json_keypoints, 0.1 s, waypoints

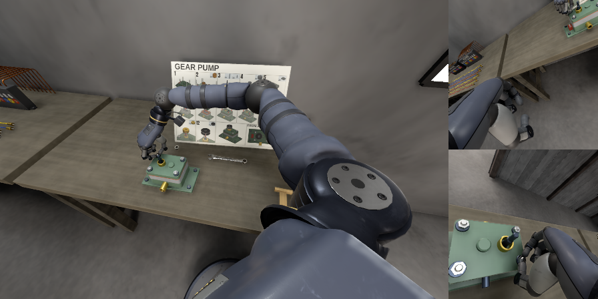R 572 -121 944, 0 0 -100, -4 100 0, 3, tips 18 34 106, 19 60 108, 7 43 74, -10 40 66, -22 39 60. L 401 400 1099, 0 0 -100, -87 50 0, 9, tips 18 -30 107, 18 -65 107, 7 -43 74, -10 -40 66, -22 -39 60. Base. Head -42 48. Camera 109 -53 1414, 50 -45 -74, -67 -74 0
{"right": {"points": [571.3, -120.8, 1064.5, 572.0, -132.5, 944.5, 571.0, -109.8, 944.5], "thumb": [17.7, 33.6, 106.4], "index": [18.6, 59.7, 107.9], "middle": [6.7, 43.1, 73.8], "ring": [-9.8, 39.7, 65.7], "little": [-21.7, 39.1, 59.6]}, "left": {"points": [401.1, 399.3, 1219.4, 388.4, 406.9, 1099.4, 413.3, 392.5, 1099.3], "thumb": [17.6, -30.2, 106.6], "index": [17.6, -64.5, 107.4], "middle": [6.7, -43.3, 74.5], "ring": [-10.1, -40.0, 66.1], "little": [-21.7, -39.2, 59.9]}, "base": [0.0, 0.0, 0.000], "head": [-0.732, 0.838]}

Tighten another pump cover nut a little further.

{"right": {"points": [571.2, -121.4, 1064.0, 571.9, -133.0, 944.0, 571.1, -109.8, 944.0], "thumb": [17.7, 30.2, 106.4], "index": [18.4, 55.8, 107.9], "middle": [6.6, 43.6, 73.3], "ring": [-9.8, 39.7, 65.8], "little": [-21.4, 39.2, 59.0]}, "left": {"points": [400.8, 398.7, 1218.7, 387.7, 406.5, 1098.8, 413.4, 391.6, 1098.7], "thumb": [17.5, -30.1, 106.6], "index": [17.4, -64.4, 107.3], "middle": [6.7, -43.3, 74.6], "ring": [-10.2, -40.1, 65.7], "little": [-21.4, -39.2, 59.9]}, "base": [0.0, 0.0, -0.001], "head": [-0.717, 0.842]}
